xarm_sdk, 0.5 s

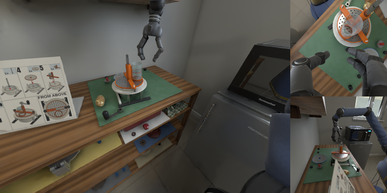R 750 -165 214, -17 19 -97, 51 86 7, 52, tips 0 -38 176, 15 37 178, -15 37 178. Base. Camera 141 -21 387, 78 -15 -61, -20 -98 0
arm.set_servo_cartesian([749.6, -165.0, 214.1, 175.6, -13.9, 150.3])
arm.set_gripper_position(292)
arm.move_thumb(0.0, -37.9, 176.0)
arm.move_index(15.2, 36.8, 177.8)
arm.move_middle(-15.2, 36.8, 177.7)
base.move(0.0, 0.0, 0.0)

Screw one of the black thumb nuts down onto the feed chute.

arm.set_servo_cartesian([817.4, -183.6, 100.1, 174.2, -6.0, 175.4])
arm.set_gripper_position(215)
arm.move_thumb(0.0, -25.6, 174.0)
arm.move_index(15.2, 27.5, 176.6)
arm.move_middle(-15.2, 27.5, 176.5)
base.move(0.1, -0.1, 0.0)
